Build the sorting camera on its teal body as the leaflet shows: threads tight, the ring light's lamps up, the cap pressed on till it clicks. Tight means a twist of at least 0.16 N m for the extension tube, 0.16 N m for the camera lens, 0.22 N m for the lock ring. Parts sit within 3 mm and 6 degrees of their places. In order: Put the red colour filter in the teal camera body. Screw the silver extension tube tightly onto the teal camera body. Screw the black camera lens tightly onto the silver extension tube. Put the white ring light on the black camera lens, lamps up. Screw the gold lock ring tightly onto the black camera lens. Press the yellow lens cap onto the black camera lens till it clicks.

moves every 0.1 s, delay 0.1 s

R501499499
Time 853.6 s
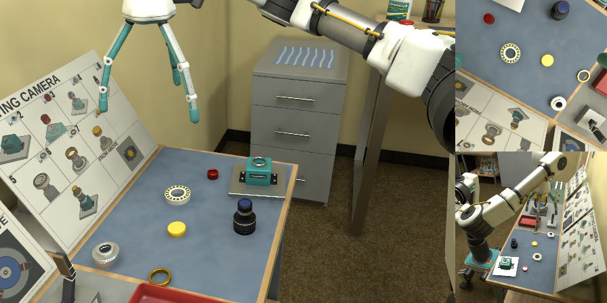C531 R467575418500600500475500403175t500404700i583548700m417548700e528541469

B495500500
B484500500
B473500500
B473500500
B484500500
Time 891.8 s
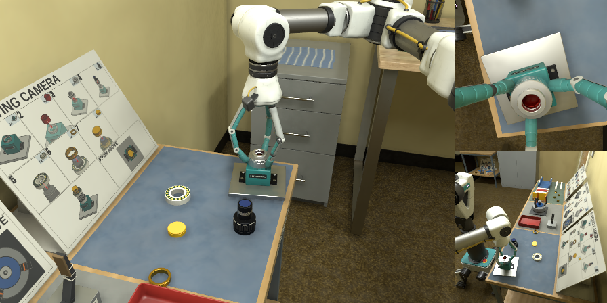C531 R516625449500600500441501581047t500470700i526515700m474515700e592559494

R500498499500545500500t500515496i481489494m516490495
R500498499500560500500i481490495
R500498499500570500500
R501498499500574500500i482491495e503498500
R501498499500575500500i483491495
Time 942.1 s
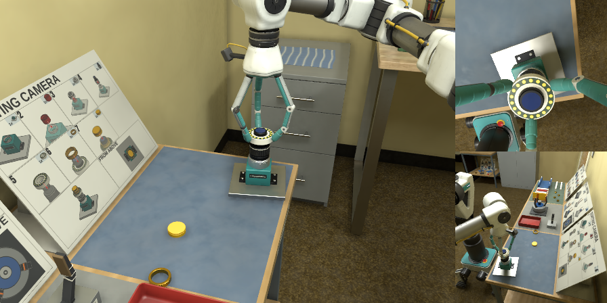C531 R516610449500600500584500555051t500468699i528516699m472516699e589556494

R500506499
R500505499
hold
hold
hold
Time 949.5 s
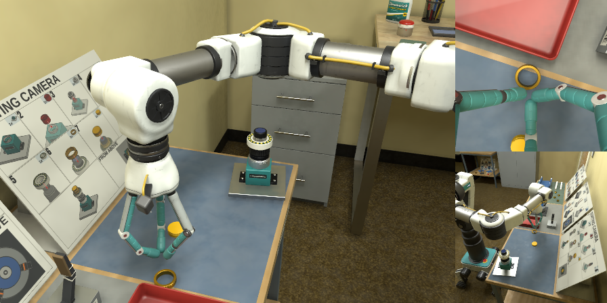C531 R469626378499600499410500544003t500488695i506503694m495502694e522561450

Rt500497503i503502504m497502504
R503494502501498499500m503498501
Rt500506500i496497500m505497500
Rt500505500i496497500m505497500
Rt500505500i496497500m505497500
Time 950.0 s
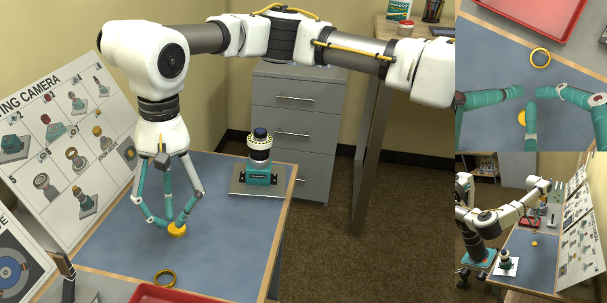C531 R473616384500600499407500537011t500485700i510506700m491505700e525556455

Rt500505500i495498500m505497500
Rt500505500i495498500
R501500498t500498500i504503500m495504500
R500503496500502500500t500491500i509506499m490506499
R499509492500503500500t500486500i514508499m486509499
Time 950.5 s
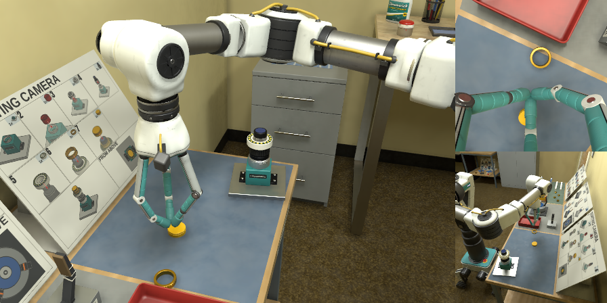C531 R473616384500600500407500537001t500492700i506503700m495503700e525556455

R497517487500507500500t500484500i515509500m484509500
R495525482500510500500t500483500i515509500m484509500
R494531479500512500500t500485500i513508500m486508500
R494534479500514500500i509505500
R495534482500514501500
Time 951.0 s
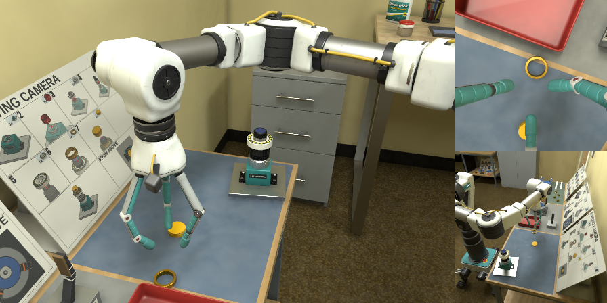C531 R471623379500600500411500546053t500467700i528516699m472516700e522560451

R497531486500513501500
R499525492500510501500
R500518496500507500500
R500510498
hold
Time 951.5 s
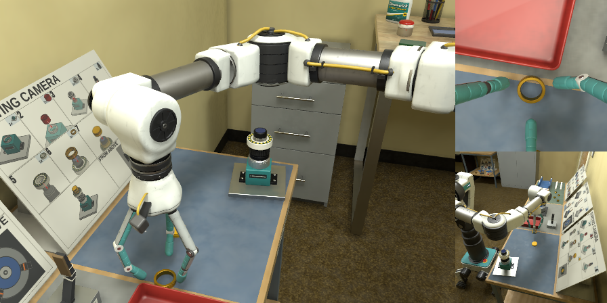C531 R470635374500600500420500560062t500463700i532519700m468519700e520566447

hold
hold
Rt500501500i499500500m501500500
R501501499t500505500i496497500m505497500
R501504500
R501508500t500506500i496497500m505497500
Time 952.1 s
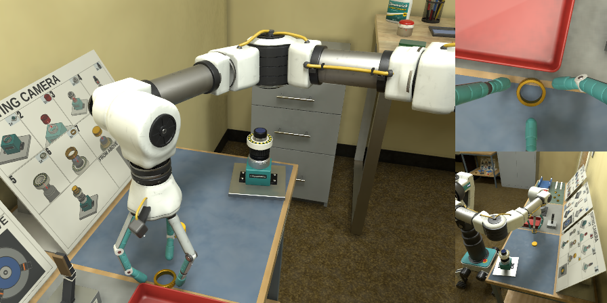C531 R469637374500600500420500561056t500466700i530517700m470517700e520566447

R501509500t500501500i499500500m501499500
R500509499t500506499i493497499m506496499
R500506499t500502500i498499500m502499500
R500504499t500504499i496497499m505498499
Rt500499500i501500500m499501500
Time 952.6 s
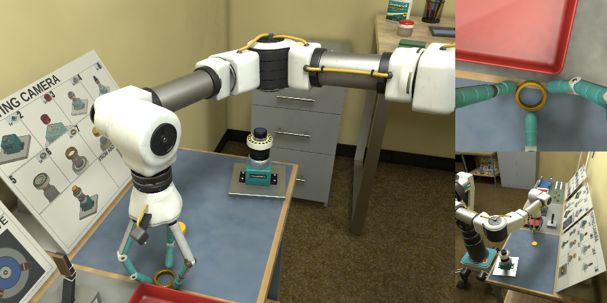C531 R469640374500600500420500561043t500472699i524514699m476514699e520568447

R501500499
Rt500502501i499499501m501499501
Rt500504500i497498500m503498500
Rt500505500i496498500m504498500
Rt500505500i496498500m505497500
Rt500501500i496498500
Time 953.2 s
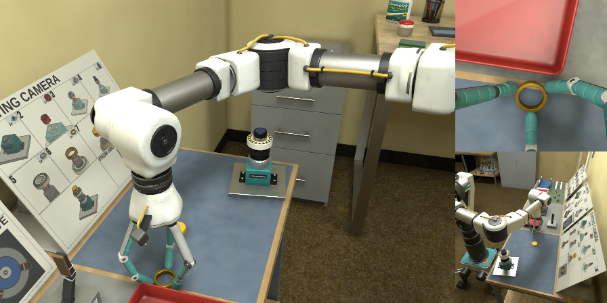C531 R469641374500600500420500561037t500476700i522512699m478513699e520569447

Rt500502499m503498499
Rt500508498i491495497m509494497
Rt500514496i485491495m516491494
Rt500515496i483490494m517490494
Rt500513496m517490494
Ri483490494m517489494
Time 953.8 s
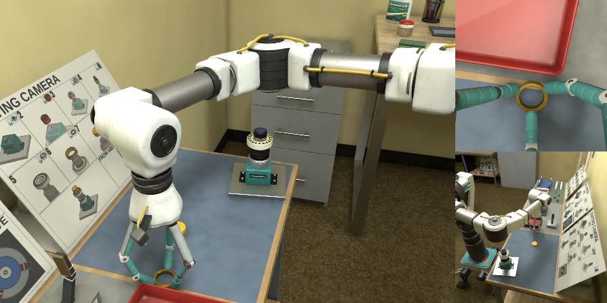C531 R469641374500600500420500561033t500478699i521512699m480512699e520569447

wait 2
R501490499500499501500
R502479500500496501500
R505461505500492500500
R509446512500488500500
R516433523500485500500
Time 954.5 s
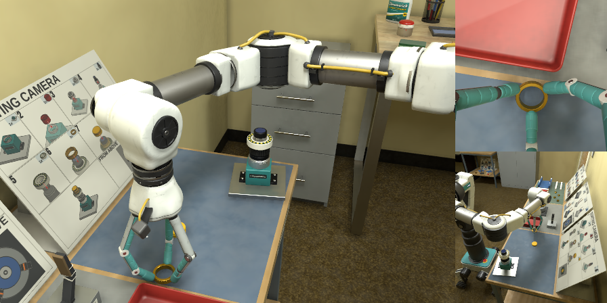C531 R470636375499600499418500558033t500478699i520512699m480512699e521566448

R523427535500483500500
R531428547500482500500
R537435557501481499500e541464546
R543450565501481499500e552469552
R546465571501481499500e561479555
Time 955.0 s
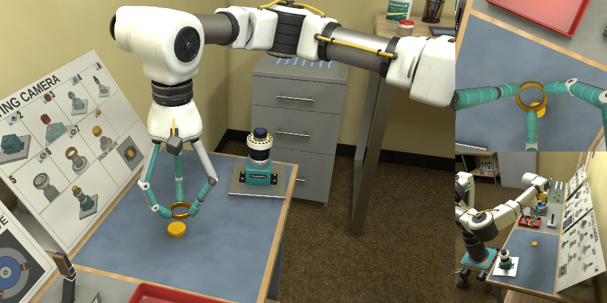C531 R479609389499600499407499538033t500478699i520512699m480512699e530553461

R549481575501481499500
R549491576500481499500
R549497575500481499500
R548499573501481499500
R544499568501481499500
